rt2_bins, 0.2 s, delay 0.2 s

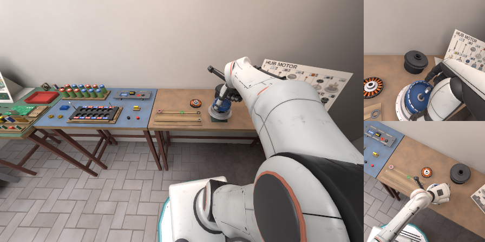R 520 -172 961, 15 12 -98, 60 -80 -1, 72, tips 22 3 177, 21 129 178, 9 62 99, -14 59 87, -31 56 79. Base. Head -9 49. Camera 18 144 1415, 65 -10 -75, -15 -99 0

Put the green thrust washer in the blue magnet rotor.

0 127 128 138 128 128 128 123 128 128 128 128 128 128 128 128 128 128 128 130 128 128 128 128 128 128 128 128
